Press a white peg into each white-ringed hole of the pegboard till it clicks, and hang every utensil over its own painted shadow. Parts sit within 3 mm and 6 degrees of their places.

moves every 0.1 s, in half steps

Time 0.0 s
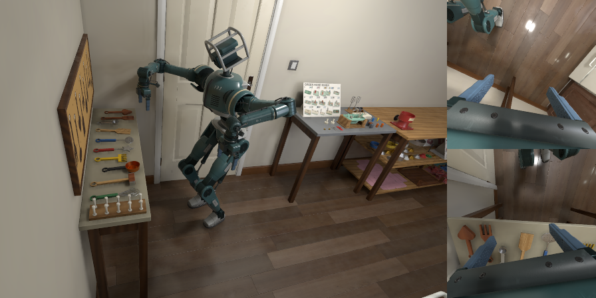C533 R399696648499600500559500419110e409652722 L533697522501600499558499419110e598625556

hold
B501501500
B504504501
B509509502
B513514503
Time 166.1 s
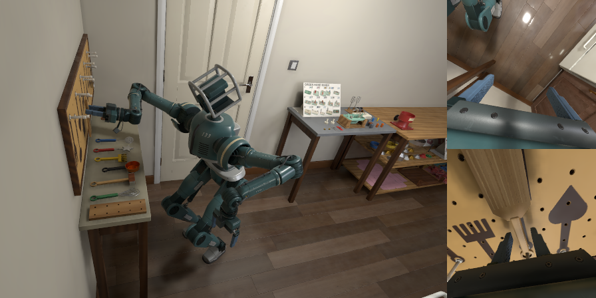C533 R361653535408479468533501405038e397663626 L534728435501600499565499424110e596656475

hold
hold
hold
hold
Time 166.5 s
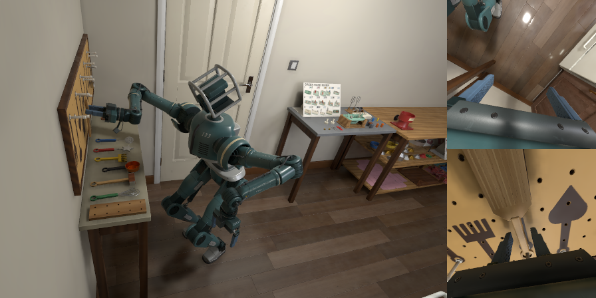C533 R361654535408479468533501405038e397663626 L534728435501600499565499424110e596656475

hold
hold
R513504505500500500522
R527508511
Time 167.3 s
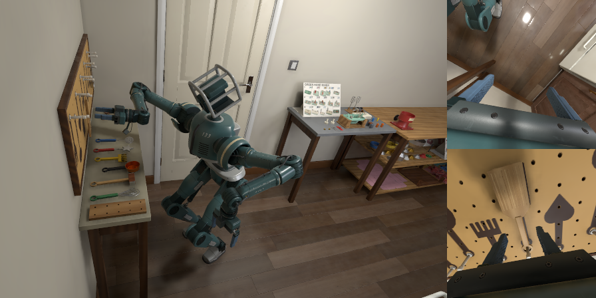C533 R371659538406489468532501405060e397662626 L534728435501600499565499424110e596656475

R509570514513502456500
R499582513516500452500e501508512
R492588512518500447500e501508514
R493588514518502447500e501510512
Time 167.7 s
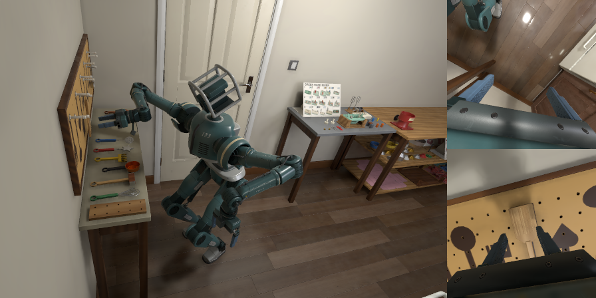C533 R372673541407519469532501405060e397664629 L534728435501600499565499424110e596656475

R495588515518502447500e499514513
R499586516518500447500e499516513
R504586520516500448500e499516515
R506586521516500450500
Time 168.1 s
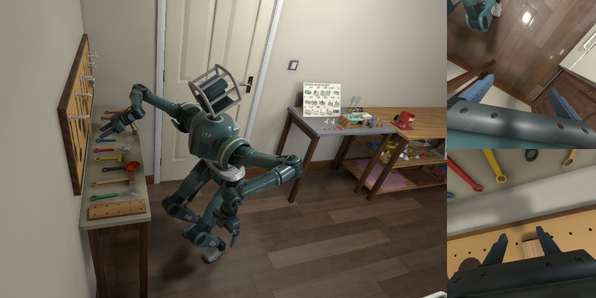C533 R371694545424560475531500405060e397667631 L534728435501600499565499424110e596656475

R507582525518500449500
R508580529518498447500
R509578531516498448500
R509574531516498450500
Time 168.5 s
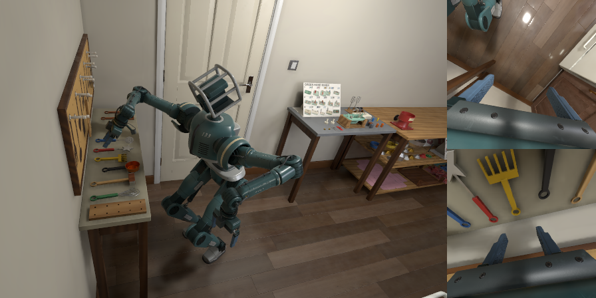C533 R373711550452586484532500405060e397672634 L534728435501600499565499424110e596656475

R507566523515498456500
R503558516513500463500e496510491
R502548508509500474500
R500536502507500484500
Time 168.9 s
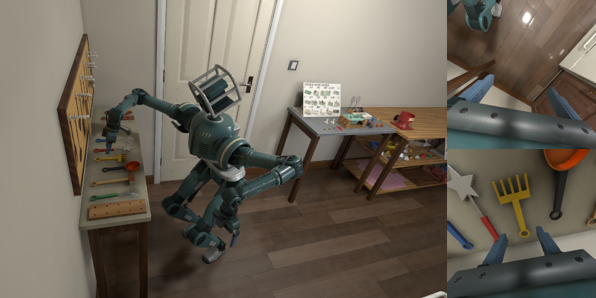C533 R373722554476597491533499405060e396674633 L534728435501600499565499424110e596656475

R500520500
hold
hold
R500500500
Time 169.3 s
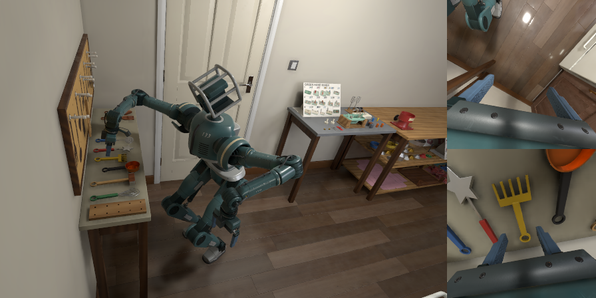C533 R374726554480598493533500406060e396675632 L534728435501600499565499424110e596656475

R500502500500500500484
R498510498
R493520497
R491534496
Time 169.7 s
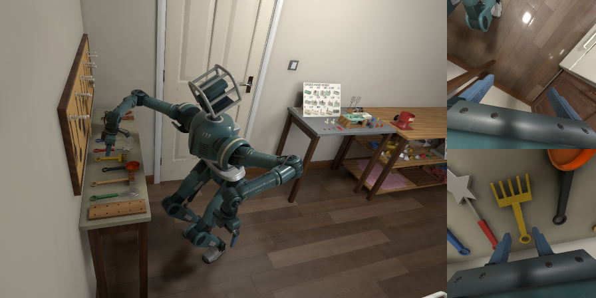C533 R373727554480598493533500406044e395676632 L534728435501600499565499424110e596656475

R493542497
R498544498
R498536500
R500528500
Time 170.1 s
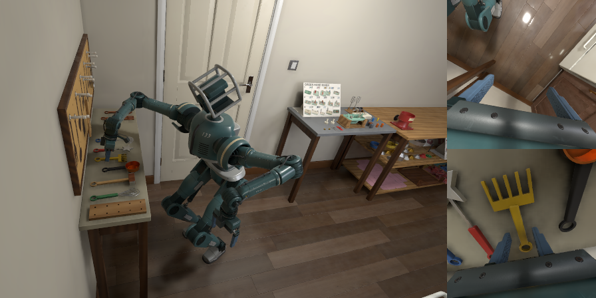C533 R372737553480598493533500406044e395679631 L534728435501600499565499424110e596656475

R500520500
R502512500
hold
hold
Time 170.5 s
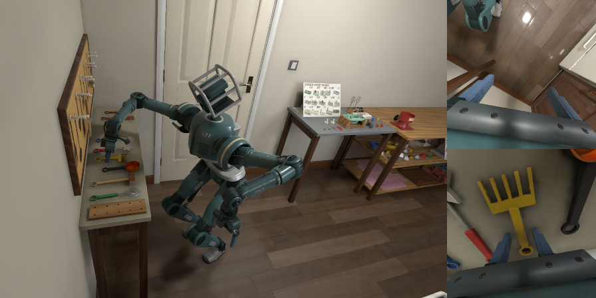C533 R372738553480598493533500406043e395680631 L534728435501600499565499424110e596656475

R500504500502500498460
R500500500502500498460
R500500500500500500460
R500498502500500500466
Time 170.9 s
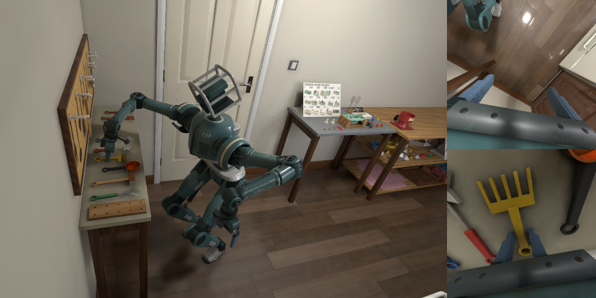C533 R372738553480598493533500406025e395680631 L534728435501600499565499424110e596656475

hold
hold
hold
hold
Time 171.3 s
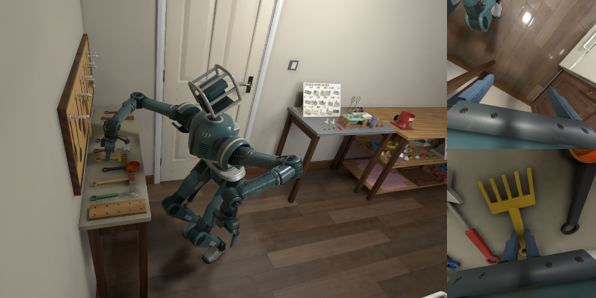C533 R372738553481598493533500406015e395680631 L534728435501600499565499424110e596656475

R500484500
R500468500500500502500e502480500
R498448500497500507500
R498434502495502515500
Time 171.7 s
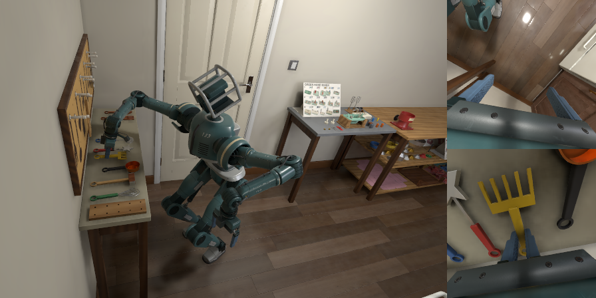C533 R372732553479597492533500406015e395677632 L534728435501600499565499424110e596656475

R498418509490502529500
R497404515486502542500
R496394521484502550500
R496390521482504553500
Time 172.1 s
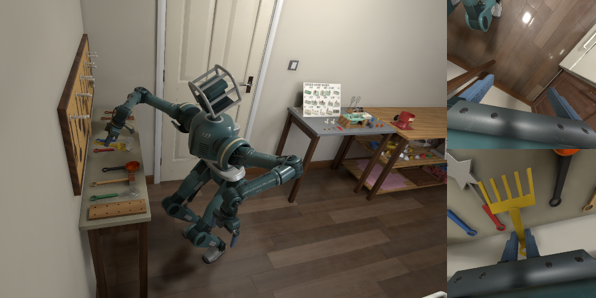C533 R371712556453587484532500405015e398673639 L534728435501600499565499424110e596656475

R495386517483502555500e517482533
R494382511483502555500e515478523
R494380509483502555500
R495378507483500555500
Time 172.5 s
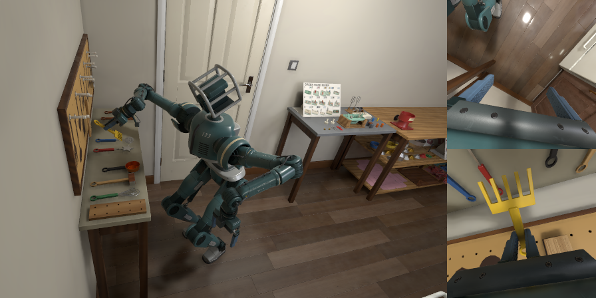C533 R371688559423559476530500405015e402670645 L534728435501600499565499424110e596656475

R498378509483500555500
R504376511483500555500
R507376515482498553500e512492520
R510378516482498553500e512492520
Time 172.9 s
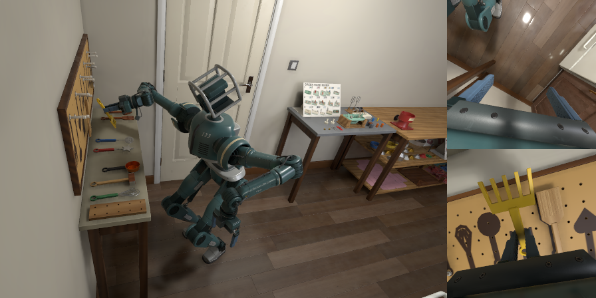C533 R371662562407523470531500405015e404668648 L534728435501600499565499424110e596656475

R505384515484498550500e510498518
R499394513485498546500e507504515
R483418506487498537500e504508511
R469444496490498529500e502508508
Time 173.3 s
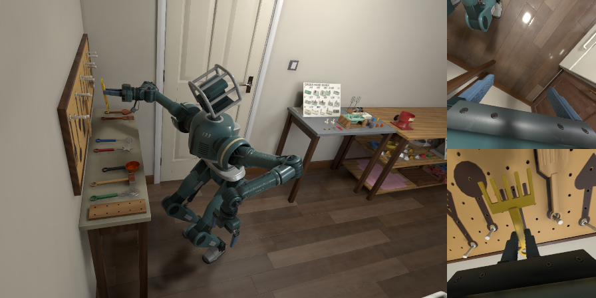C533 R371640564406488468532500405015e405668651 L534728435501600499565499424110e596656475

R461472490494498518500
R463490487
R478500492500500502500
R493500497
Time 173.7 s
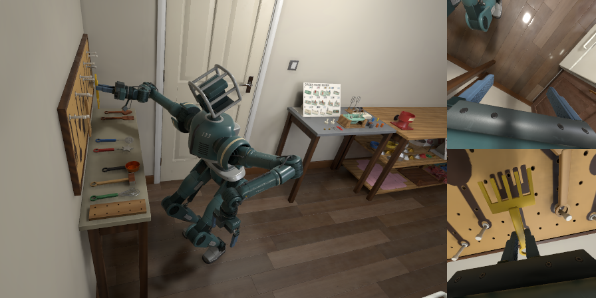C533 R364636562407480468532500405015e405669651 L534728435501600499565499424110e596656475

R500500500
hold
R498500498
R489502496498500502500
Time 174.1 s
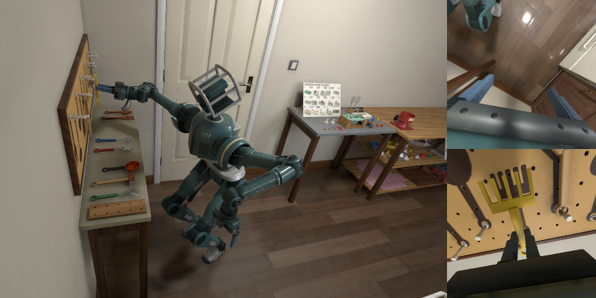C533 R364636562407480468532500405015e405669651 L534728435501600499565499424110e596656475

R480502492499500504500
R474502491
R474500491
R476500491
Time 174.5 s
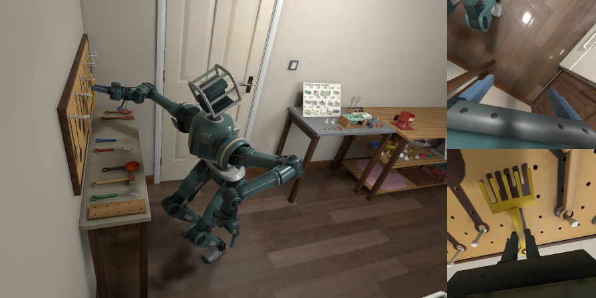C533 R359636561408478469532500405015e404670650 L534728435501600499565499424110e596656475

R478502492
R480504492
R482504494
R487506497
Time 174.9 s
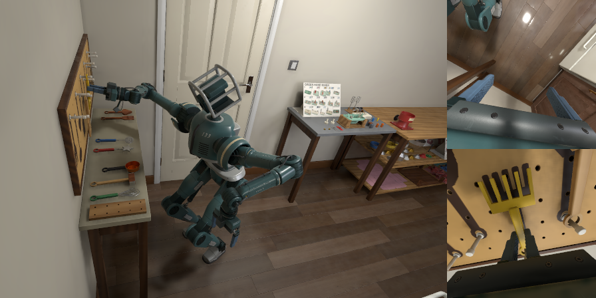C533 R354637559408478469532500405015e403670648 L534728435501600499565499424110e596656475

R493506497
hold
hold
hold
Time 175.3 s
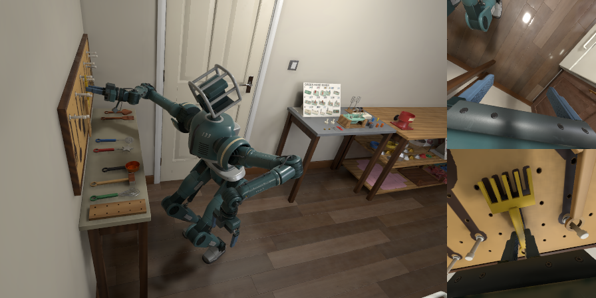C533 R354638559408478468532500405015e403670648 L534728435501600499565499424110e596656475

R500500500500500500523
hold
hold
hold
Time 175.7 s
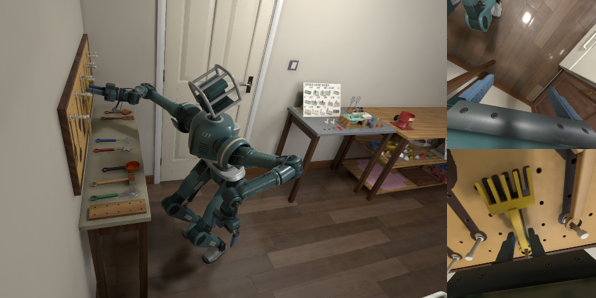C533 R354638559408478468532500405033e403670648 L534728435501600499565499424110e596656475

hold
hold
hold
hold
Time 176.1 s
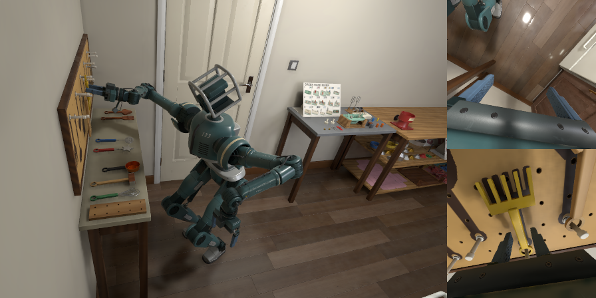C533 R354638559408478468532501405038e403670648 L534728435501600499565499424110e596656475

hold
hold
hold
R515504505500500500522
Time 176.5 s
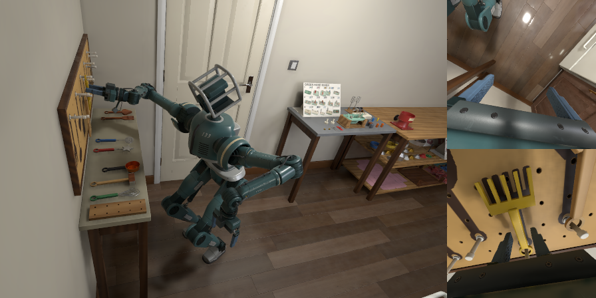C533 R354638559408478468532501405038e403670648 L534728435501600499565499424110e596656475

R531508512
R544518517503500493500
R549528520505500487500
R541548518509500476500
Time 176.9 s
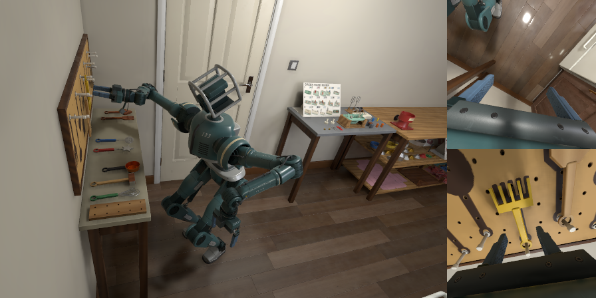C533 R360641561407481468532501405060e404671651 L534728435501600499565499424110e596656475

R524568515513500465500e509498514
R504586511515500456500e507500515
R492598510516500452500e506502511
R484606512518500449500
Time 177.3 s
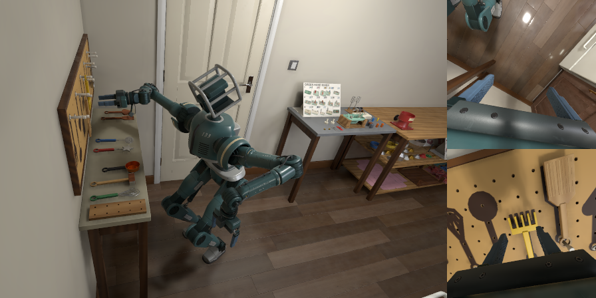C533 R364658565406514467533501406060e406672654 L534728435501600499565499424110e596656475

R486604511520500449500
R492606512519500447500
R499604513519500447500
R504604518518500447500
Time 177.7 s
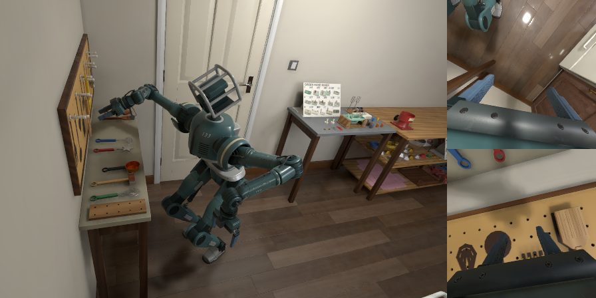C533 R362681567419551472534501406060e406674655 L534728435501600499565499424110e596656475

R510604520518500447500
R515602521518500447500
R517598523520498449500
R518598525520498449500e497502496
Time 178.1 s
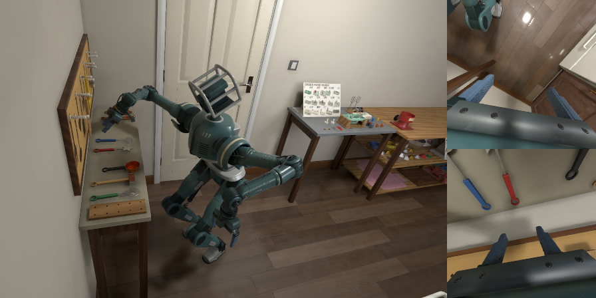C533 R365702571444581480534501406060e406676654 L534728435501600499565499424110e596656475

R519596523518498449500
R514584518515500454500
R510574510515500462500
R505558505509500474500
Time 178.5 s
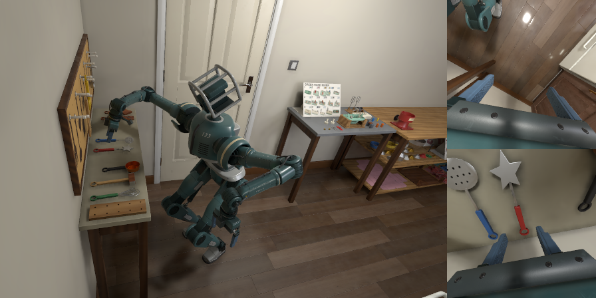C533 R367720575474596490535500406060e404677652 L534728435501600499565499424110e596656475

R500540502505500485500
R500522500
R500508500
hold
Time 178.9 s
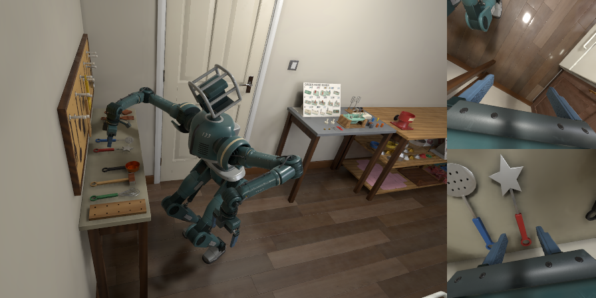C533 R368726575481598492535500406060e403678650 L534728435501600499565499424110e596656475

hold
R495508497500500500484
R493520495
R491534496
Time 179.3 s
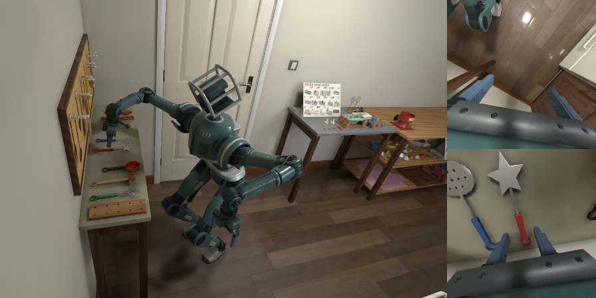C533 R367728575480598492535500406046e402678650 L534728435501600499565499424110e596656475

R491542498
R494542499
R498538498
R500528500
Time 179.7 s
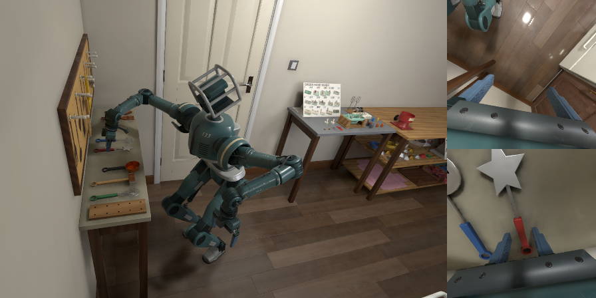C533 R366735575480598493535500406044e402680649 L534728435501600499565499424110e596656475

R502520500
R500510500
hold
hold
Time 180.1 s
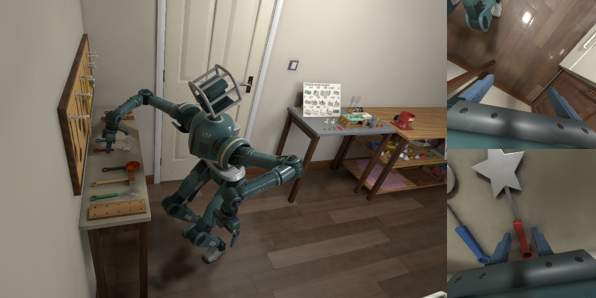C533 R366738574480598492535500406044e402681649 L534728435501600499565499424110e596656475

R500502500502500500460
R500500500500500500460
R500500500500500500460
R500498502500500500467
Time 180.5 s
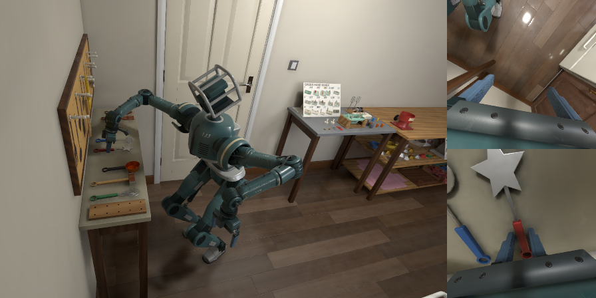C533 R366738574480598492535500406029e402681649 L534728435501600499565499424110e596656475

hold
hold
R500500500
hold
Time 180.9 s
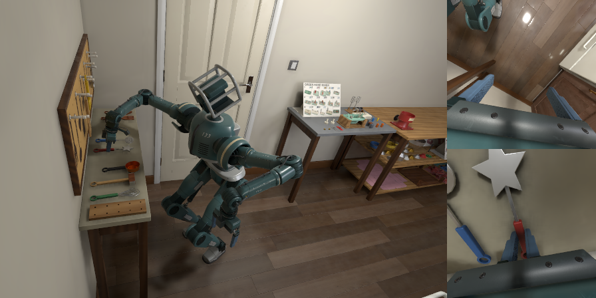C533 R366738574480598493535500406015e402681649 L534728435501600499565499424110e596656475

hold
R500486500
R500470500
R499452504500500502500e506482507
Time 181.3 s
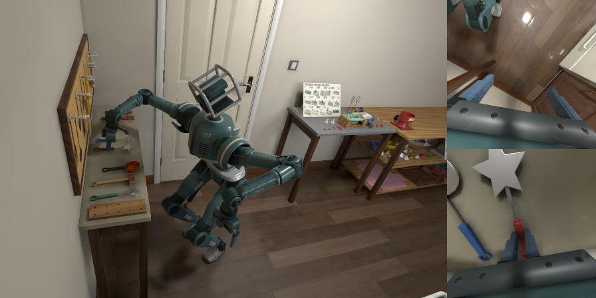C533 R366735575480598493535500406015e402680649 L534728435501600499565499424110e596656475

R498440511497500507500
R495428534495500515500
R490422559491500526500
R487424584487500533500
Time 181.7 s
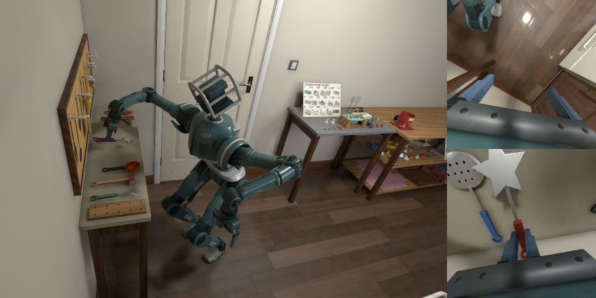C533 R365721581470595489535500406015e407679657 L534728435501600499565499424110e596656475

R484430599485500538500
R480438607486500540500
R478440607488500539500
R474440608488500539500
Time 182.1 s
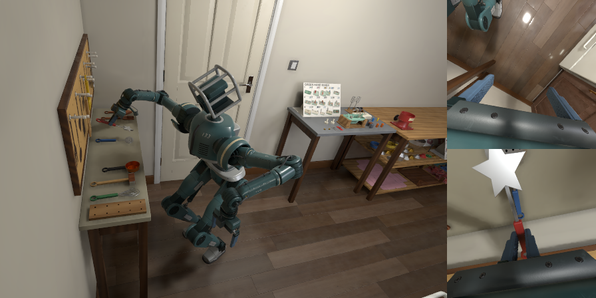C533 R361707603445581480535501407015e425691675 L534728435501600499565499424110e596656475

R471438606485500538500
R467436607485500538500
R465434605486500540500e572558520
R465432604484502540500e559556508
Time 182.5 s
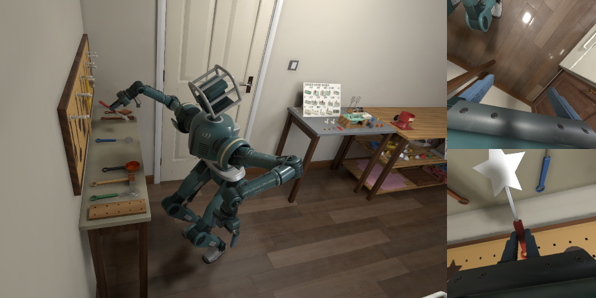C533 R354694626425560472536501407015e442702683 L534728435501600499565499424110e596656475

R465432604484502540500e545550501
R464430602486502540500e532542497
R463428604486502540500e515534493
R463426604486500540500e502526491
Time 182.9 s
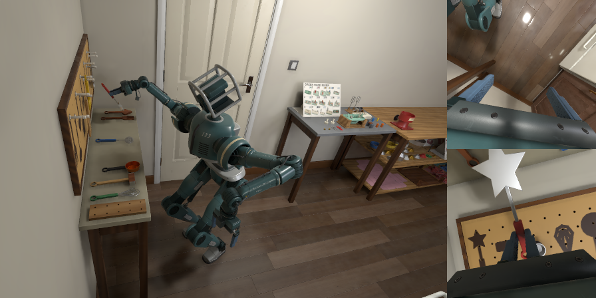C533 R348681645412536468534501406015e449711682 L534728435501600499565499424110e596656475

R465426604486500540500e492520489
R464424602484502540500e479514488
R464424600484502540500e464506485
R458428593485502538500e452496484
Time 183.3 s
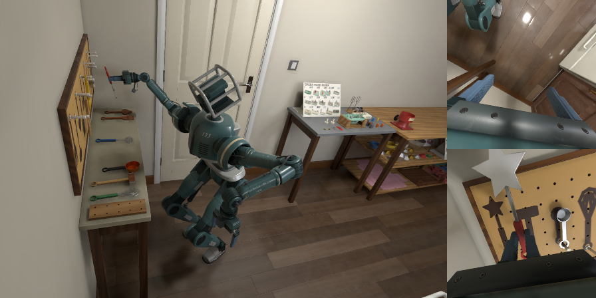C533 R340666667406506466534500406015e445714680 L534728435501600499565499424110e596656475

R451434580489502533500e445484483
R444448555491502526500
R443464528494502520500
R450480506496502511500
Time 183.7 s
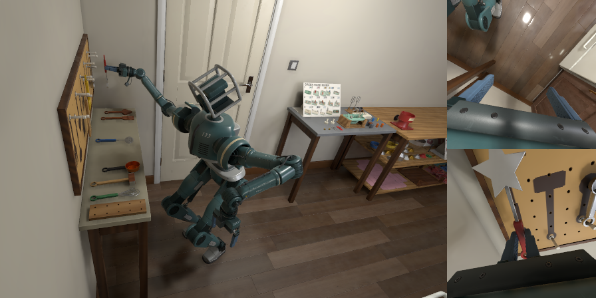C533 R328653682407482467533500406015e434709676 L534728435501600499565499424110e596656475

R462492494
R478498492
hold
R500502498
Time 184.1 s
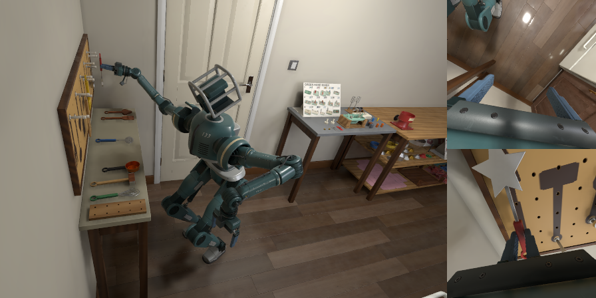C533 R323652681407480468533500405015e431707676 L534728435501600499565499424110e596656475

hold
R498502498
R489504496500502502500
R482506494
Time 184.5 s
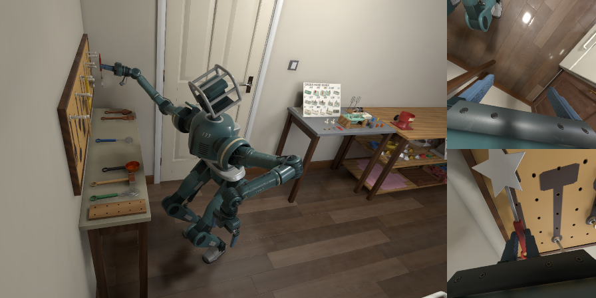C533 R322653681407480469532500405015e431707675 L534728435501600499565499424110e596656475

R476504491
R474502491500500502500e492480502
R476500491e492480502
R478504492e491488498
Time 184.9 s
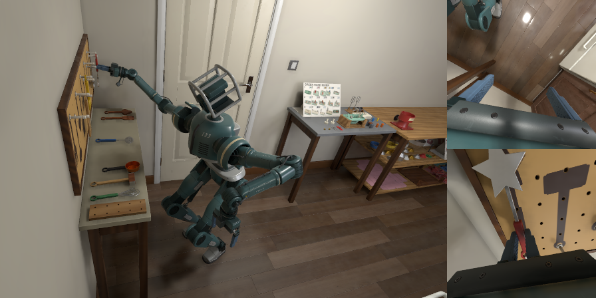C533 R317654679407479469532501405015e429704675 L534728435501600499565499424110e596656475

R480504492
R482506494
R489506496
R495504497
